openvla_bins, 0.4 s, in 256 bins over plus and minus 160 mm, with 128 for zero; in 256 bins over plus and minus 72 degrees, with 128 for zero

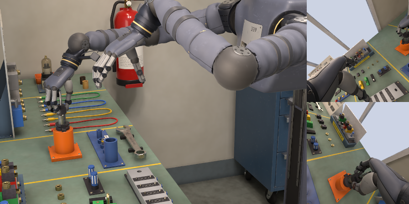R -300 21 1661, 2 95 32, -67 25 -70, 25, tips 15 27 124, 24 67 125, 6 67 125, -10 40 61, -21 40 55. L -87 -58 1336, 2 95 31, 97 -10 23, 96, tips 15 12 123, 21 -106 124, 4 -106 125, -13 -107 122, -28 -104 102. Base. Camera 697, -2 -95 -31

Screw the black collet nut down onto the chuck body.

128 129 128 130 194 151 28 128 128 128 128 128 128 128 128 128 128 129 126 127 128 127 128 128 128 128 128 128 255 128 128 128 128 128 128 128 128 128 128 128 128 128 128 128 128 128 128
